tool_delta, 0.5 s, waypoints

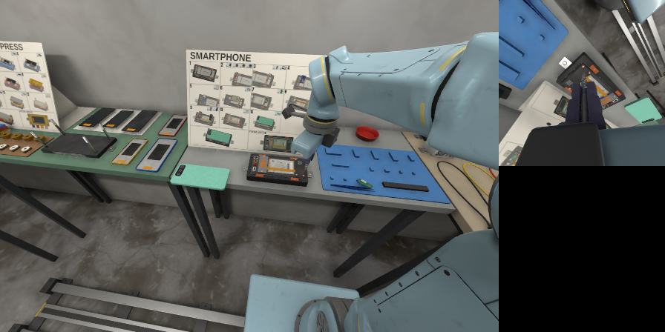R 154 325 349, 1 100 -1, -64 0 -77, 7. Base. Head 8 46. Camera 427, 0 72 70, 100 0 0

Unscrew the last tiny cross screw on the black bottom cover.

R501499506500500537493 B500500500
